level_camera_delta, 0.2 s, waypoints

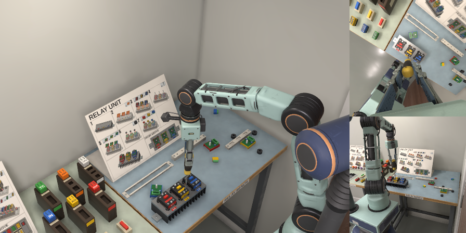R 88 1108 1069, 3 100 -1, -6 1 100, 31. Base. Camera 1382, 2 65 76, 100 -4 0

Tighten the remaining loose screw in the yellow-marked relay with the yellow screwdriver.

R501500502500448500491
